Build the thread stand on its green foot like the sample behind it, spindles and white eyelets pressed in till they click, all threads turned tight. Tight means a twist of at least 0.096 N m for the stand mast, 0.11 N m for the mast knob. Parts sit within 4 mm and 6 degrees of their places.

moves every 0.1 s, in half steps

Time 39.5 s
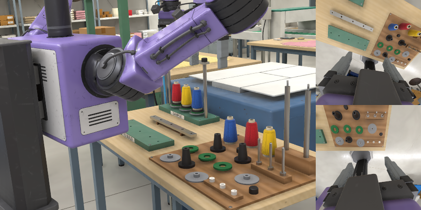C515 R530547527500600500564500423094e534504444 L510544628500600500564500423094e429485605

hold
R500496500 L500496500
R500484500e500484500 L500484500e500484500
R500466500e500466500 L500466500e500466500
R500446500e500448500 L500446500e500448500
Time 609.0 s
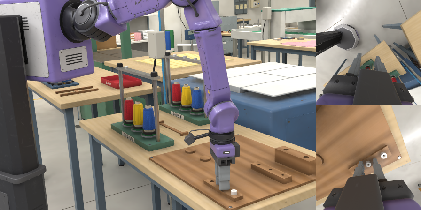C515 R537631516500600499510499401018e518494516 L380547689500600500536500593041e301510668

hold
hold
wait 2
R500470503500498500500
R499440511500496500500
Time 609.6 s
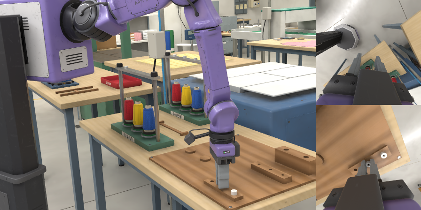C515 R537630517500600499511499401014e518494516 L380547689500600500536500593041e301510668

R493406536500492500500
R486388563500488500500
R481384590501488502500
R479388610501488502500
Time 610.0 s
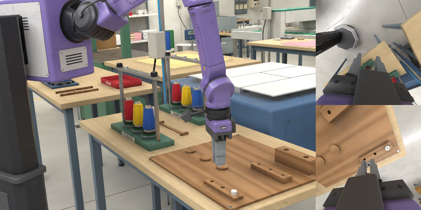C515 R535614525501600500516500401014e514480522 L380547689500600500536500593041e301510668

R475396621501488502500
R474404630
R469410633500490500500
R467414637500490503500
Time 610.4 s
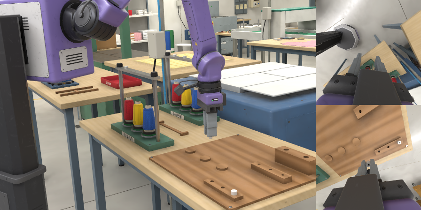C515 R532599544501600500521500402014e508466534 L380547689500600500536500593041e301510668

R466418639500490503500
R467420640501490502500
R466424641500492500500
R463426641500492500500
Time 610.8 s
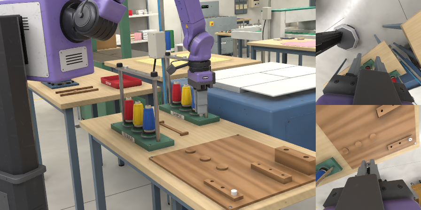C515 R527587565500600499525499403014e500456546 L380547689500600500536500593041e301510668

R458428642501492502500
R457430643501492502500
R452432644501492502500
R450434644501492502500
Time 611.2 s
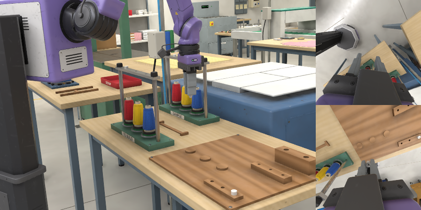C515 R521577585500600499529499404014e491451555 L380547689500600500536500593041e301510668

R447436644501492502500
R441436643501492502500
R436438643501492502500
R430440642503492500500e457494543
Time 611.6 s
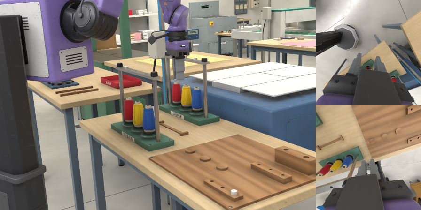C515 R512568606500600499533499406014e482448562 L380547689500600500536500593041e301510668

R425444639503492500500e463498543
R418446637503492500500e464500545
R412450633501492502500e462504549
R406454631501490502500
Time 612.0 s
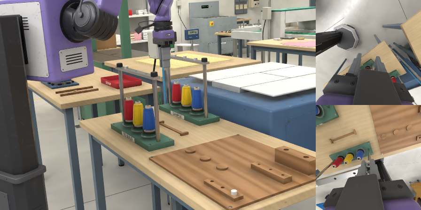C515 R500560625500600499537499407014e476447569 L380547689500600500536500593041e301510668

R399460626501490502500
R392466624501488502500
R387478618501488502500
R387492608501486502500
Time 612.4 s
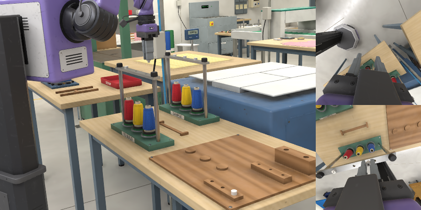C515 R485555643500600499542499409014e469449578 L380547689500600500536500593041e301510668

R405510585501486502500
R427526559501486502500
R457526535
hold
